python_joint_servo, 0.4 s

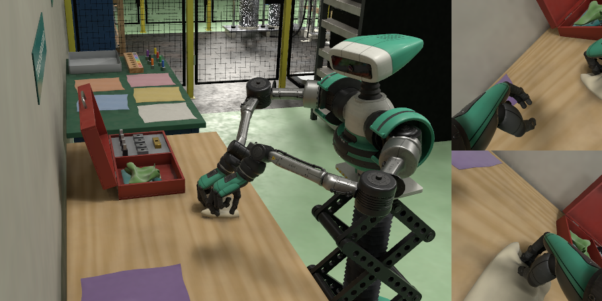R joints 97 32 -109 97 -131 64 -94, 569 -76 17, -1 0 -100, 100 -9 -1, 1, tips 16 30 124, 23 46 124, 6 45 124, -10 41 58, -21 41 52. L joints 87 50 -78 104 59 -68 46, 576 149 130, 0 -1 -100, -98 19 0, 28, tips 15 -25 125, 24 -68 126, 6 -68 125, -10 -40 66, -21 -39 60. Torso joints 234. Base. Camera 955 1486 951, -25 -88 -41, -96 26 2
right.servo_j([1.698, 0.560, -1.894, 1.694, -2.293, 1.110, -1.647])
right.gripper.move(0.001)
right.move_thumb(0.016, 0.030, 0.124)
right.move_index(0.023, 0.046, 0.124)
right.move_middle(0.006, 0.045, 0.124)
right.move_ring(-0.010, 0.041, 0.058)
right.move_little(-0.021, 0.041, 0.052)
left.servo_j([1.521, 0.877, -1.362, 1.810, 1.032, -1.182, 0.801])
left.gripper.move(0.028)
left.move_thumb(0.015, -0.025, 0.125)
left.move_index(0.024, -0.068, 0.126)
left.move_middle(0.006, -0.068, 0.125)
left.move_ring(-0.010, -0.040, 0.066)
left.move_little(-0.021, -0.039, 0.060)
torso.move(0.234)
base.move(0.000, 0.000, 0.000)

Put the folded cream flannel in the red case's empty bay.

right.servo_j([1.704, 0.564, -1.892, 1.698, -2.284, 1.116, -1.651])
right.gripper.move(0.000)
right.move_thumb(0.019, 0.065, 0.109)
right.move_index(0.018, 0.031, 0.116)
right.move_middle(0.004, 0.031, 0.115)
right.move_ring(-0.011, 0.043, 0.056)
left.servo_j([1.521, 0.875, -1.362, 1.807, 1.032, -1.182, 0.800])
left.move_little(-0.021, -0.039, 0.059)
